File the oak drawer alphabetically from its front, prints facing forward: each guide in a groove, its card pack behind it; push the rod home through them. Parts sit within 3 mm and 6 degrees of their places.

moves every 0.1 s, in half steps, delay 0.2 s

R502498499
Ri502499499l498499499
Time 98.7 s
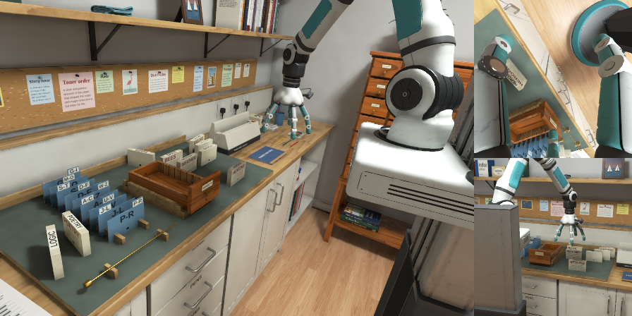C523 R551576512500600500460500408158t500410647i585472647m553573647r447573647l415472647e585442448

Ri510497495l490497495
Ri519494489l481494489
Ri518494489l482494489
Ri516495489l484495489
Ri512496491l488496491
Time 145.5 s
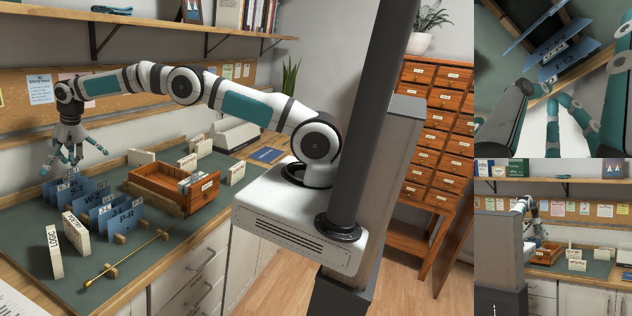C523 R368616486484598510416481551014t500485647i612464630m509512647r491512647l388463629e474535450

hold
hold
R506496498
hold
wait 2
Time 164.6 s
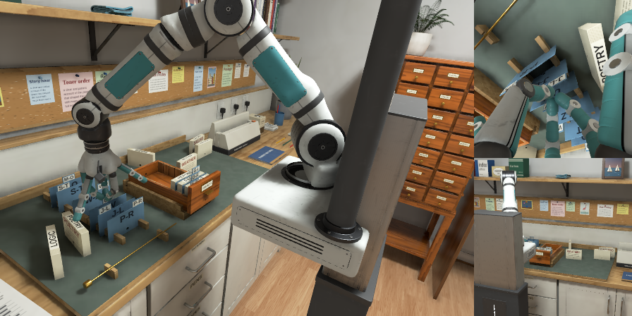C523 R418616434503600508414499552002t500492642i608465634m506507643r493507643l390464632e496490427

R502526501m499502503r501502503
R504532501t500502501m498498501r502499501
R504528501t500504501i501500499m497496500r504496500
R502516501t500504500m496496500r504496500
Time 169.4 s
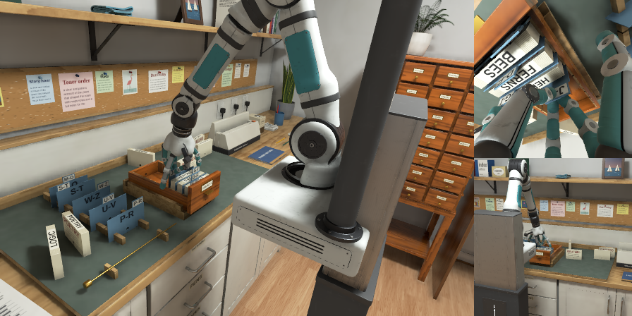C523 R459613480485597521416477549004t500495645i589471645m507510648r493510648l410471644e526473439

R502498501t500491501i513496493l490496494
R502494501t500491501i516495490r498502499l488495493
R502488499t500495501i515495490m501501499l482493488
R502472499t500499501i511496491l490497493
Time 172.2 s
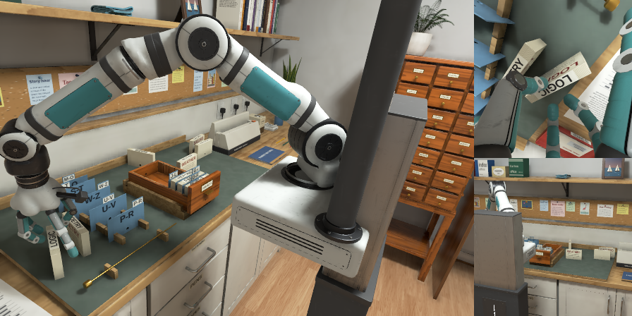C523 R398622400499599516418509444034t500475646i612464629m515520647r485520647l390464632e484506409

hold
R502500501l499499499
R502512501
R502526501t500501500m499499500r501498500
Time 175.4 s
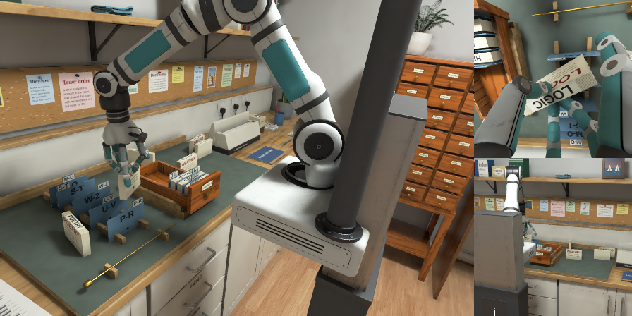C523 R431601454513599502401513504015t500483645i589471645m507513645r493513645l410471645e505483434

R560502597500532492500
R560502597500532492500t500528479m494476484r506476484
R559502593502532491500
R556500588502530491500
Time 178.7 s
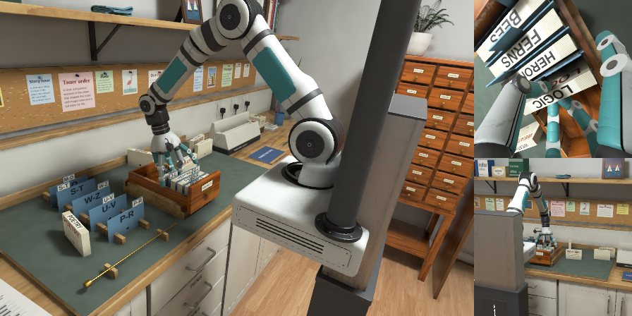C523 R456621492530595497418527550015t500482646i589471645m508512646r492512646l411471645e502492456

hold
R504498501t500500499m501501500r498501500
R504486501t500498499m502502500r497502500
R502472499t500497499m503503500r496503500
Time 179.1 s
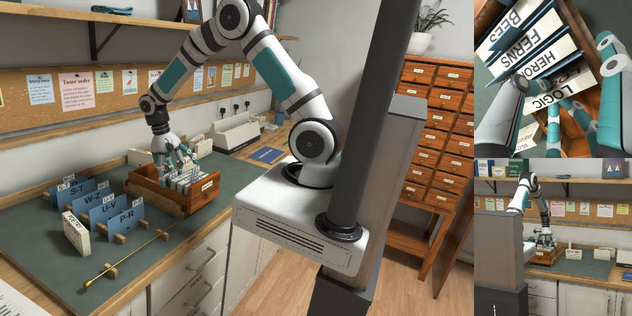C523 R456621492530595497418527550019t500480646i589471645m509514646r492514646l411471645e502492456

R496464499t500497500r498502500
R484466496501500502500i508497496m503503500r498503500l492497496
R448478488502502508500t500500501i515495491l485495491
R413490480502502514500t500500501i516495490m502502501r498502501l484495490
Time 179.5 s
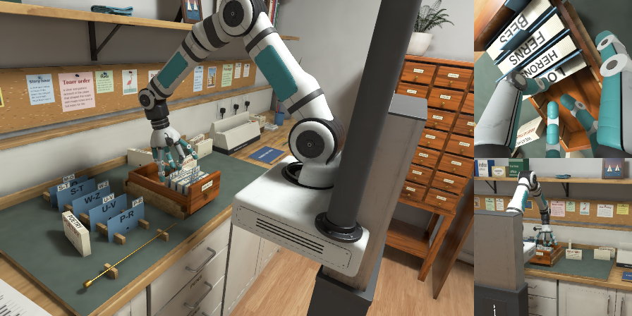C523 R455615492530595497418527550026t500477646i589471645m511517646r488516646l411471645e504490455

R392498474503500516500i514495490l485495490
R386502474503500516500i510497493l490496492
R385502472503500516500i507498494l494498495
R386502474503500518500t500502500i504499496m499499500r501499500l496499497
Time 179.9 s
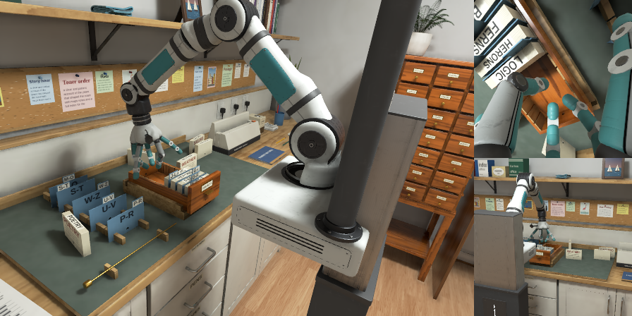C523 R434614488521598499416518551030t500477647i607465634m513519646r487518647l392465634e499494453

R386502474504500520500t500505500m497496500r503496500l498499498
R386504474503500518500t500505500
R386504474503500518500t500505500m497496500r503496500
R386504474503500518500t500501500m500499500r501499500
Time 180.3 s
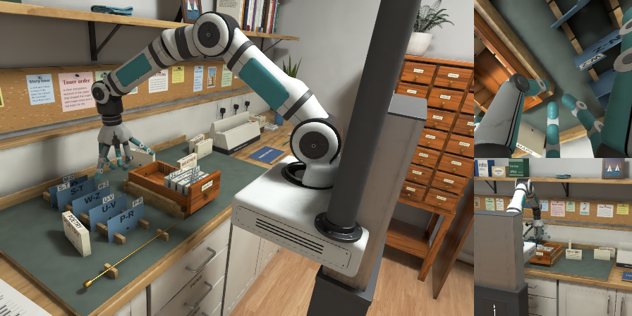C523 R408615481509600502414507551025t500480647i612464630m512517647r488517647l388464629e489503450

R386502474503500518500t500507497i499500501m496494497r504494497l502501502
R393502476503500518500t500501500i501500500m499498500r501499500l499500500
R417500481503500516500t500503499i500500501m498498499r502497499l500501500
R444500488503500511500t500508496i496501504m495494496r505493496l504501503
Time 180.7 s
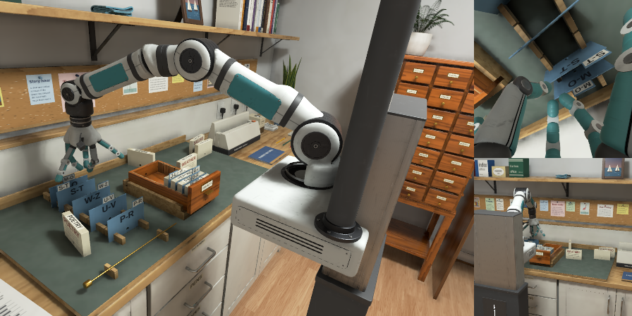C523 R382616475497600504414496551014t500485645i612464629m509513646r491512646l388464630e479518447

R474498495t500499500i499500500m500499500r500499500l500500499
Rt500504498i499500501m498496498r502497498l499499499
Rt500495503i502499498m502503502r498504502l494498495
Rt500500501i501500499m500501500r501500500
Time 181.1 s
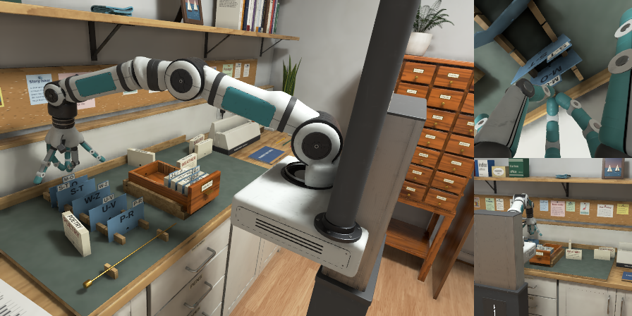C523 R371616473491599506415490551008t500488644i610464631m508510645r493509645l393465634e474530445

R502500501t500496502i501500499m501503502r499503502
R502514501498500501500t500502501m499499501r501499501
R504528501t500503501r501498501
R504532501m498497501r502497501
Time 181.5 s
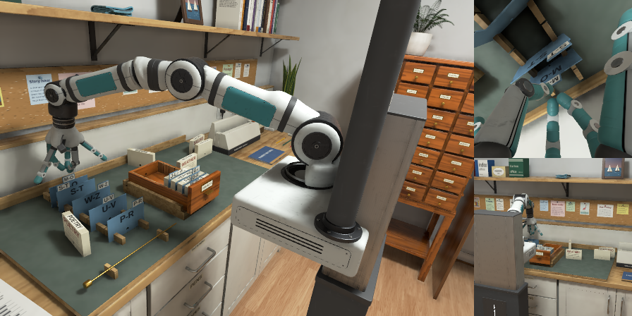C523 R371617473491599506415489551011t500486646i610464632m508511646r492511646l388463630e474530446

R504526501t500505500m497497500r503496500
R504514501t500505500m497496500r503496500
Rt500505500m496495500r505494502
Rt500499500m495494502r503497501
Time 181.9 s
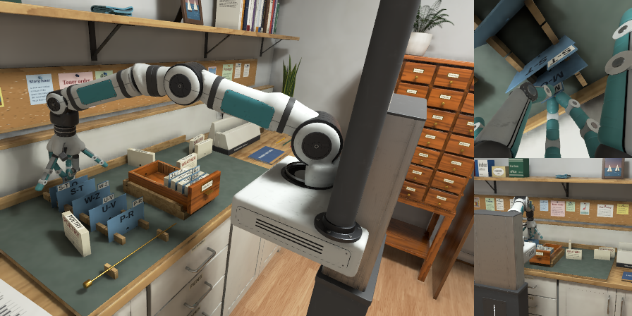C523 R371624473491599505415490551004t500491647i611464631m507509647r493508647l387463629e473533446

Rt500506496m494492497r506493494l501500500
Rt500518488i499500501m489486486r513484484l503501503
R502496501t500528479i496501503m483479476r518478475l506502505
R502476501t500529476i494502505m482478475r519476474l506502505
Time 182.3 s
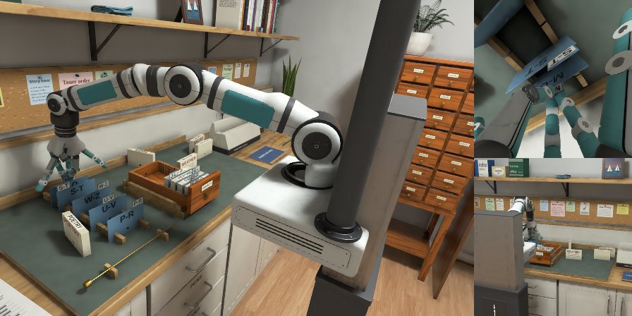C523 R372624473491599505415490551000t500492647i611464631m506505650r494506650l388464630e473533446

R504450499t500527478i493502505m482476476l506502505
R504420499t500526479i494502505l506502505
R506398500i494502504r518474475l506502504
R518392505t500525480i494502504l506502504
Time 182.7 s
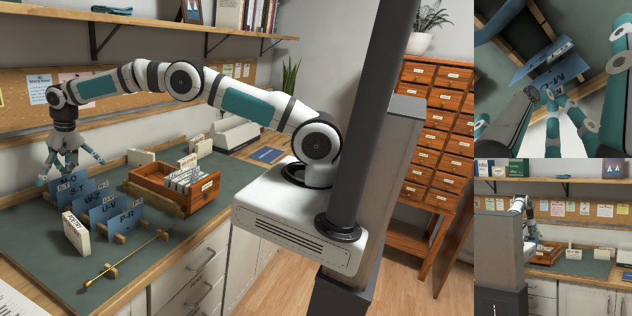C523 R371617473491599505415490551000t500496644i604466636m506507648r495507648l394466635e474531446

R534402509502500499500l506502504
R556438512504500499500i495502503r519474475l507502504
R574476516504500499500i495502503l507502504
R585496518504500501500
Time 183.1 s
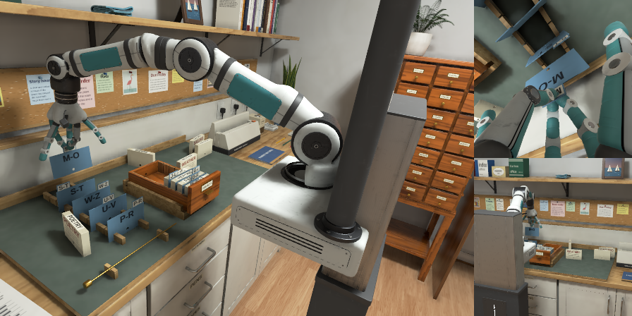C523 R376596474491599506415489551000t500496644i598468641m506507648r495507648l402468640e478518445

R598500521506500500500i496501502l505502502
R609502524506500498500
R614504524506500498500
R614506526506500498500i497501501l501500501
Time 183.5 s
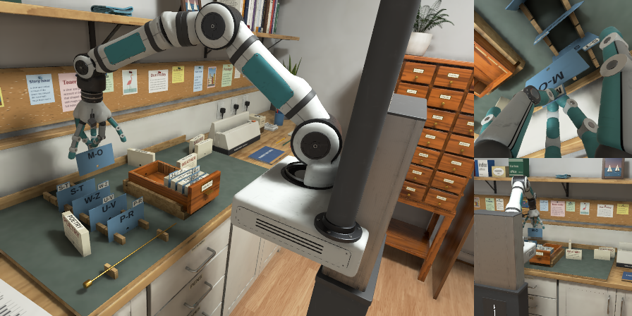C523 R399595479490599511415486551000t500496644i592470644m506507648r495507648l410471644e495494444

R614504524506500498500
R614504524506500498500
R614504524506500498500
R612504525506502498500
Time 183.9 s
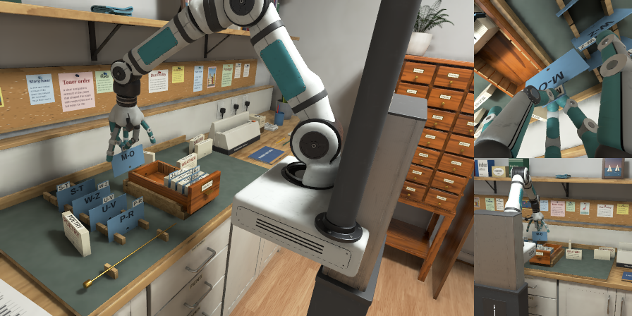C523 R420596484491598515415484550000t500496644i590471645m506507648r495507648l410471645e506484444

R609504524506502498500
R598504521506500498500
R576504517504500499500
R550502512504500499500
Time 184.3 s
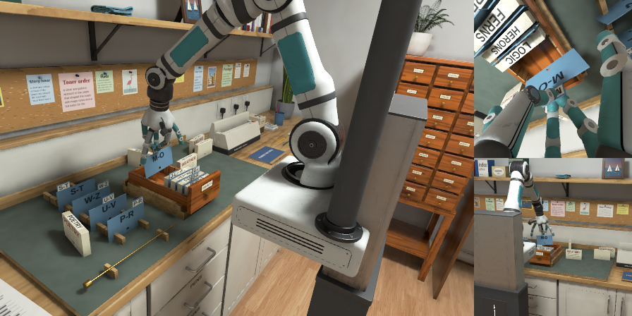C523 R444598490491598519415483550000t500496644i589471645m506507648r495507648l411471645e521476442

R523500506
hold
Rm482476478
hold
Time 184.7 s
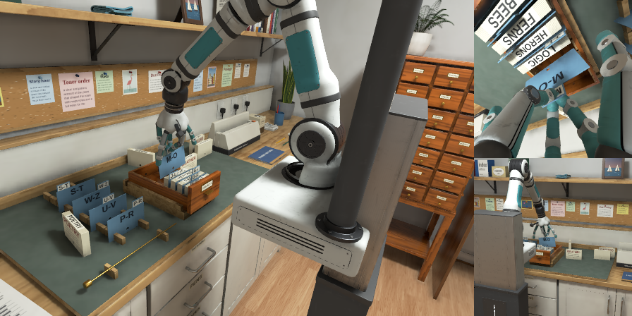C523 R453598492491597521415482549000t500496644i589471645m506507648r495507648l411471645e527473441

R508500498
R523508487502500506500
R530514483504500507500
R519518488504500505500
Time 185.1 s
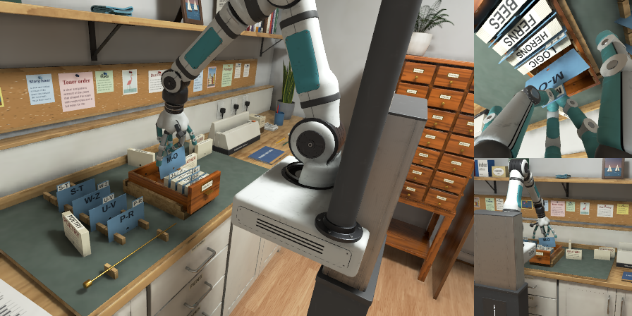C523 R453599491491597521415481549000t500496644i589471645m506507648r495507648l411471645e528473441

R505518494
R499516496
R497510497
R494508502498500501500
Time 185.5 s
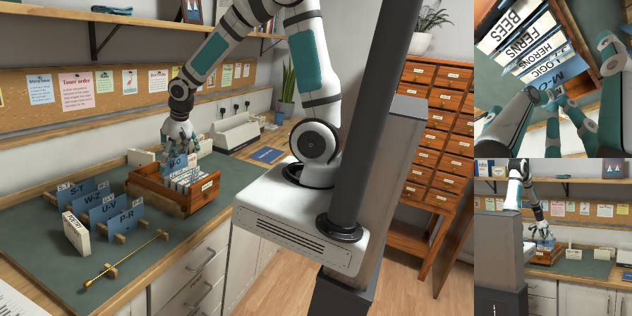C523 R456603489488597523416478549000t500496644i589471645m506507648r495507648l411471645e529472439

R497510505497500503500
R506514507491500505500
R512512507490500507500r520474474
R510506505
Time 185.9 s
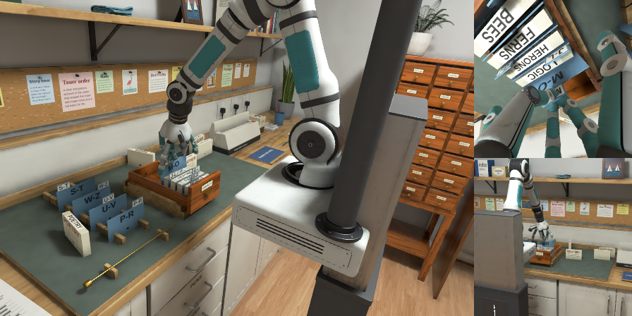C523 R455606489487597521416478549000t500497644i589471645m506507648r495507648l411471645e527473441

hold
hold
R506516505495500504500t500523482m483478480r518475477
R509532510489498505500t500511493m492490492r509488491
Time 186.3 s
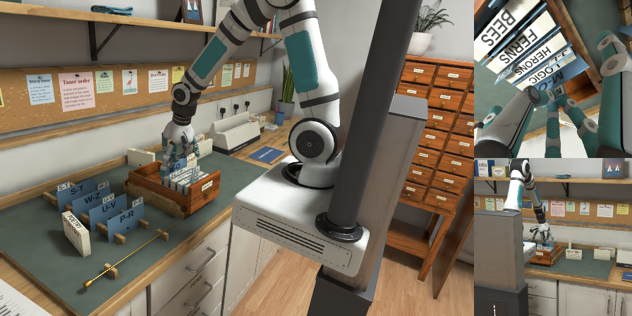C523 R456607490484597518416477550000t500497644i589471645m506507648r495507648l411471645e527473442

R509538510489498505500t500499500m500500501r500500499
R506532507495500504500m501500500r500500499
R505518503m500500499r500500499
R502504499t500500499m500500498r500500499
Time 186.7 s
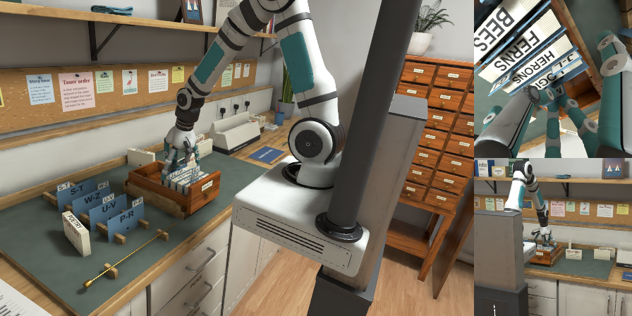C523 R457614491481598511417478551002t500495645i589471645m507509649r494509649l411471645e525475446

Rt500498499m501501499r500501499
R502498499t500494500i504499498m502503499r497504499l496499498
R502494501t500490501i512496493l487496492
R502486501t500492502i513496492m501502499r498502499l487496492
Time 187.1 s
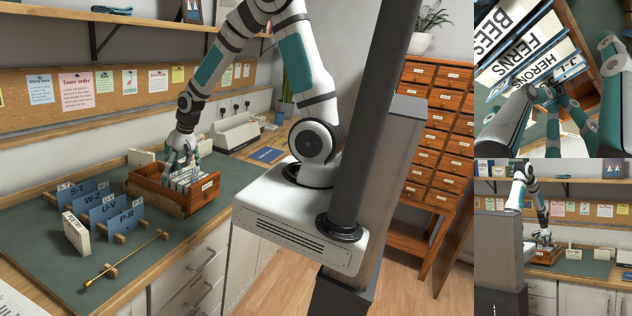C523 R457616491481597512417478551005t500493644i589471645m508510648r493510648l411471645e523476447

R502468501t500496502i513496492l487496492
R501448502t500498501i510497493m501502499r499501499l489497492
R497424509502492499500t500495501i509497494m503504500r497504500l490497492
R486414523503478497500t500492500i507498494m505507500r495506500l495498496
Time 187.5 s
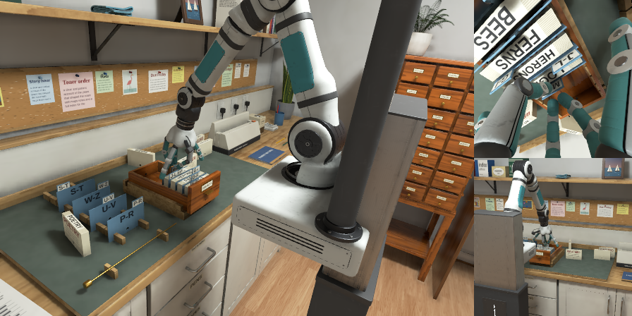C523 R457611492481597512417478551015t500485646i604466636m509512647r491513647l395466636e525475446

R470450547507458494500t500492500m505507500r495507500
R454496568512440490500i503499497l497499497
R446526579513432488500
R446534579513430488500
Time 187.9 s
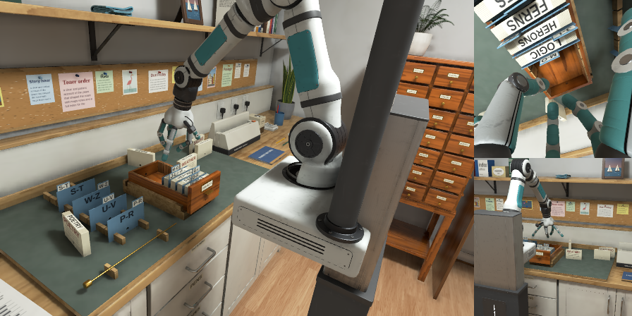C523 R452598499481598511407479529030t500477647i611464630m513519646r486519646l389464631e530473444

R448536576514430490500
R450536576512430490500
R452536575512430490500
R449538574512430490500
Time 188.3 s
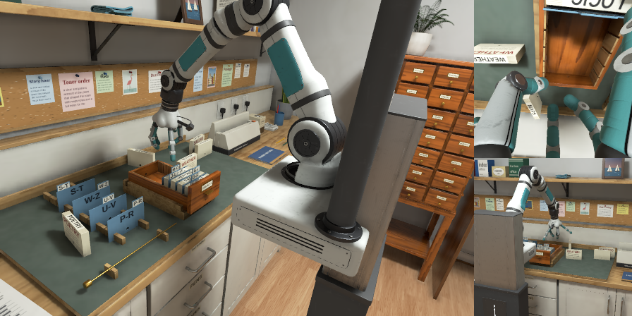C523 R440606516485598511404488475034t500475647i613464629m515520646r485520646l387463629e516483456

R449536574512430490500
R450536576512430490500
R451536573512432490500
R452534571510434491500
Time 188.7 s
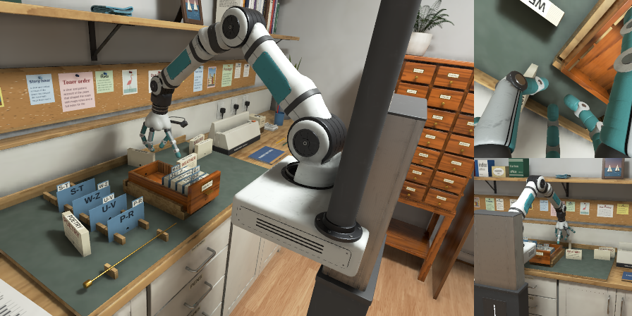C523 R427615535487599511435500424034t500475647i613464629m515520646r485521646l387463629e502502471

R463526557508446491500
R474518539507462494500
R487508519504480499500
hold
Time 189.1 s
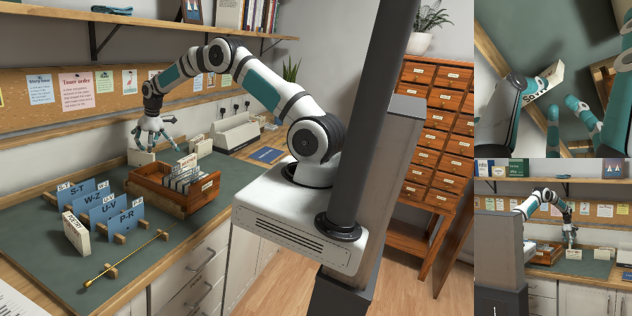C523 R418621546490599511468507406034t500475647i613464629m515520646r485521646l387463629e496516477

hold
hold
R500512500
R501528502502500499500t500502500m499499500r501499500
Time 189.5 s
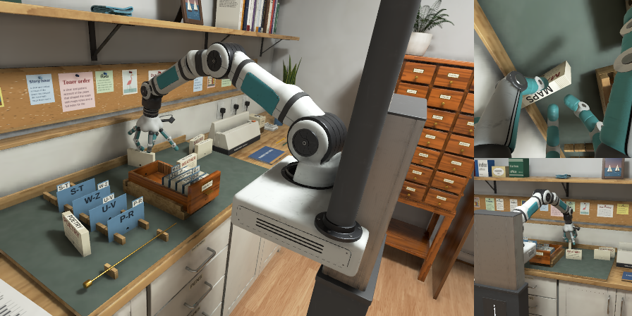C523 R417622548489599512473508404034t500475647i613464629m515520646r485521646l387463629e495520479

R500534500t500505500m497496500r503496500
R500526500t500508500m495494500r505493500
R502514499t500506500m494492500r506491500
Rt500505500m497496500r503496500
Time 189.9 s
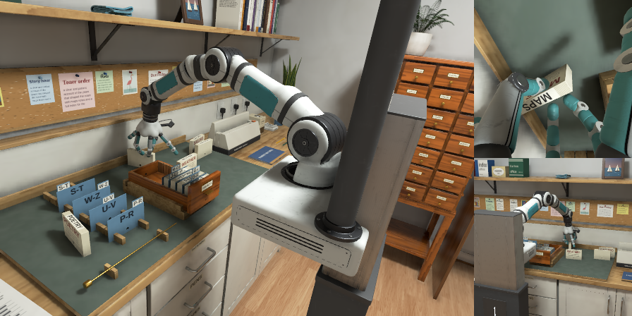C523 R417628548490599512473509404029t500479647i613464629m513518646r486519647l387463629e494523479

Rt500505498m498497498r503497498
Rt500518489i497501503m493489492r508489491l504501504
Rt500526481i494502505m488481485r513481484l506502505
R502498499t500527480i494502505m487480484r512480484l506502505
Rt500527480i494502505m488479484r511479484l506502505
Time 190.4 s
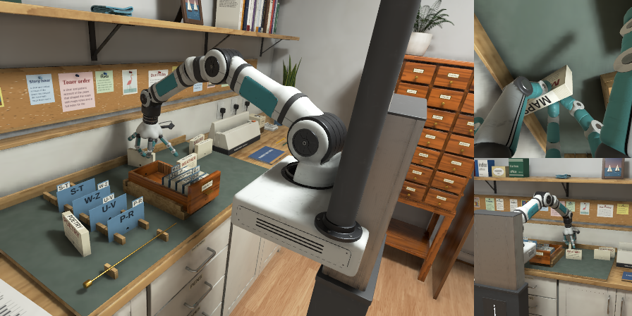C523 R417629548489599512473509404018t500483647i612464629m510515646r491515646l388463630e494524479

R504494499i494502505r510478485l506502505
R505476496i494502504m489478484l506502505
R509454495i494502504l506502504
R517426489500502500500t500527480i494502504m490478484r509477484l505502503
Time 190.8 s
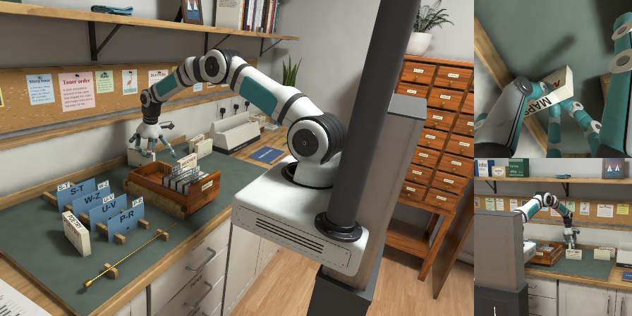C523 R417629548489599512473509404016t500485645i605466636m508514645r493514645l395466636e494524479

R527408479498508501500i493502504
R534414459494528500500i493502504l505502503
R536434439491548497500i493502504m491478485l506502503
R532456432489560493500
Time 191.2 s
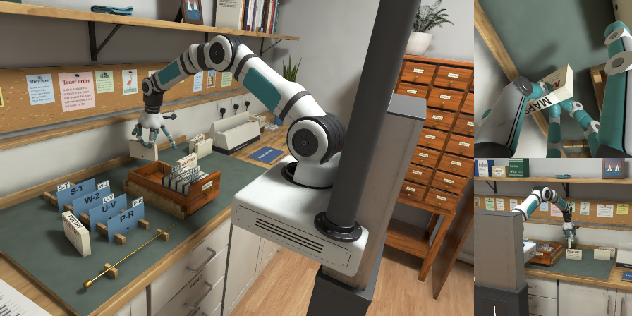C523 R420615546490599512470509405016t500485645i598468641m508514645r493514645l402468641e498512476

R529472431489564493500i496501502m491477485r508476485l504501502
R528484433491564492500l504501502
R528488433493564490500
R527490431493566490500
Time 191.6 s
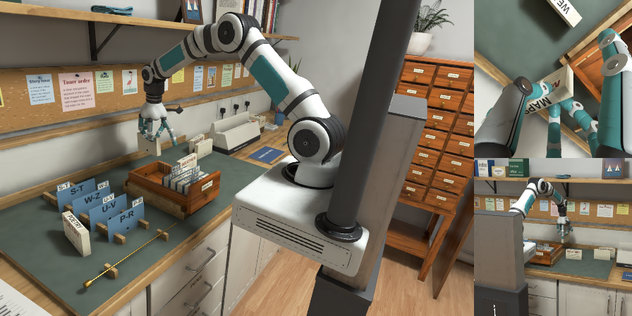C523 R428605532497600508434504425016t500485645i591470644m508514645r493514645l408470644e502500468

R528488433495566489500m492477485r507476484
R528488433497564489500
R527490436498564488500
R526490434500566487500
